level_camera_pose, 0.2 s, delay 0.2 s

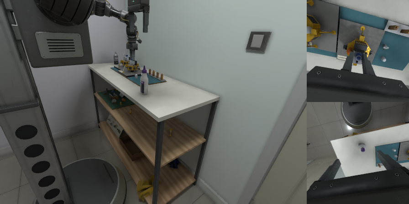R -72 -14 754, 0 100 0, -60 0 80, 110. L -167 195 1235, 0 100 0, 55 0 -83, 26. Camera 1146, 2 43 90, 100 -4 0
R482496439500600500440500580110 L458549559500600500555500417026

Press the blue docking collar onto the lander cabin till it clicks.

R482496438500600500440500580110 L459545558500600500555500417026
